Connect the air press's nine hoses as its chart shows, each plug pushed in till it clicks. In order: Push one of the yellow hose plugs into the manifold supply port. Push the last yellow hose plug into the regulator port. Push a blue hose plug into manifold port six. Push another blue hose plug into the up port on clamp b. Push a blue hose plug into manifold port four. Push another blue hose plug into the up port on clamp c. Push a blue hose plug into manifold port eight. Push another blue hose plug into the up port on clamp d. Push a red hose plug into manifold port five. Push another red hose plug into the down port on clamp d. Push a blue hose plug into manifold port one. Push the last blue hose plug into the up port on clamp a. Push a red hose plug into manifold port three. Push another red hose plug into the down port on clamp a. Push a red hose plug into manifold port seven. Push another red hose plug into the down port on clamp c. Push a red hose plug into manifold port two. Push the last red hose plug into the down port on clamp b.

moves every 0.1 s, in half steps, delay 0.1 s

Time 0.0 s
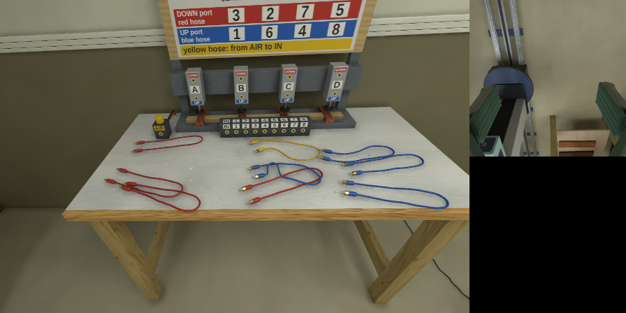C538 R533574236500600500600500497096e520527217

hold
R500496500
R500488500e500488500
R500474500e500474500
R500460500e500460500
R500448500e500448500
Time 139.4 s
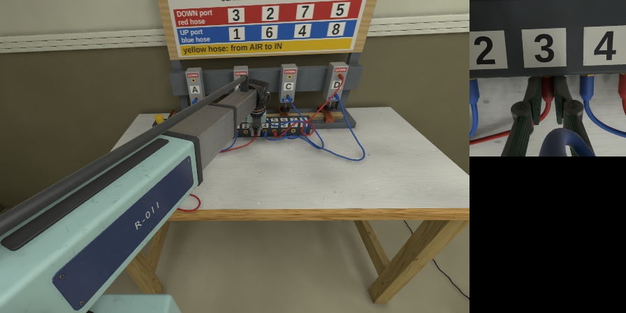C538 R517629458501595531600500497013e507572418

R500500500
hold
hold
R500500500500500500514
hold
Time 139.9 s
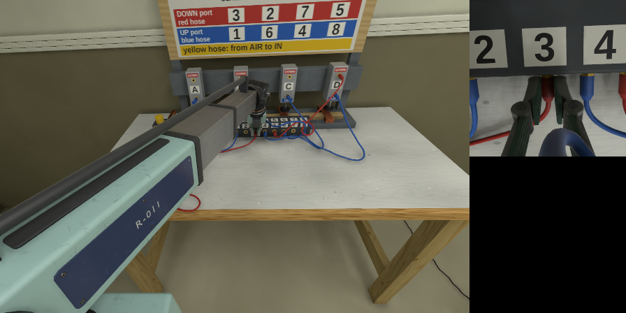C538 R517629458501595533600500497013e507572417

hold
hold
R500500500
hold
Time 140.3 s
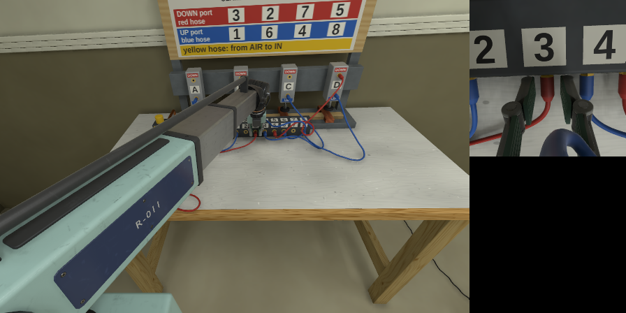C538 R517629458501595533600500497027e507572417

R497486495500498500500
R495460485500494500500
R476434470498486501505
R444418456496476500500
R410422447496464500500
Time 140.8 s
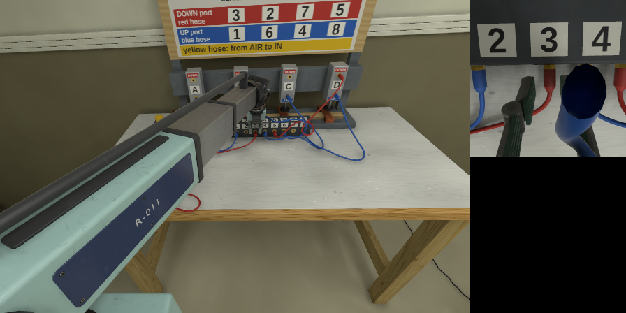C538 R515621455499595532600500502027e504563413

R384436444495456498500
R371452444493454499500
R364460448492452497500
R362464449492452497500
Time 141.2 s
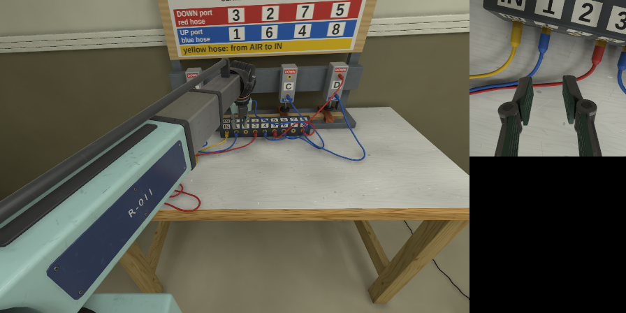C538 R494610445492596527596500529032e488554405

R362464449492452497500
R361470456492452497500
R358478467494452496500
R353488485494452496500
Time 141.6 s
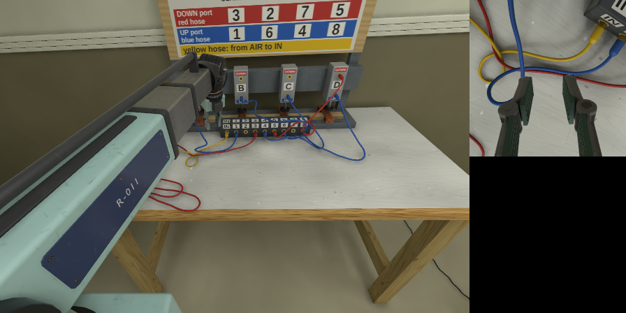C538 R468604436488597519583499556032e468548401

R352500505494452496500
R354512522494452496500
R357522537496452496500
R358526543496452496500
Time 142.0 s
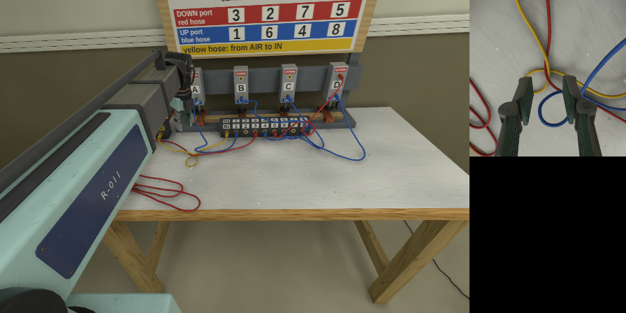C538 R445604437486598513565499576032e451548404

R360528546496452496500
R362530550497452495500
R365534553497452495500
R374540561497454495500
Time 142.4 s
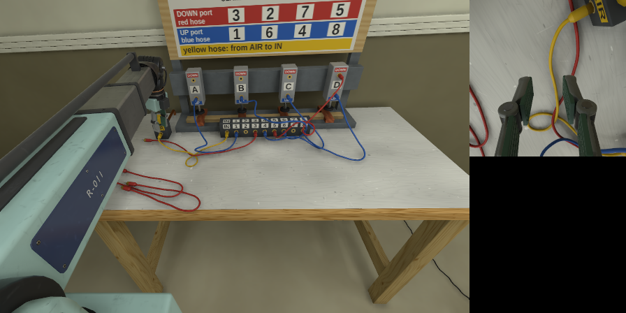C538 R419609445487599506539500592032e429552417

R389548578499454494500
R415560581499458494500
R447570572500466496500
R475560548501478497500
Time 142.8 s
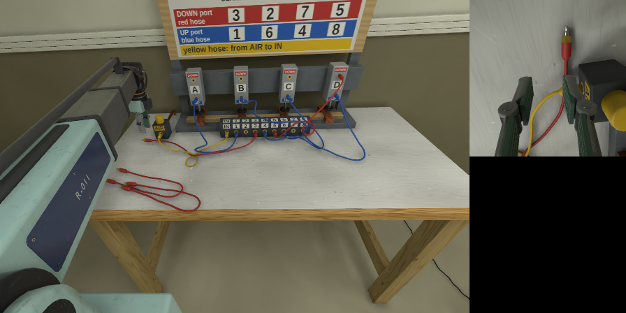C538 R399617458490600501511500599032e409559433

R492536524
R499512507500496500500
R500500500
hold
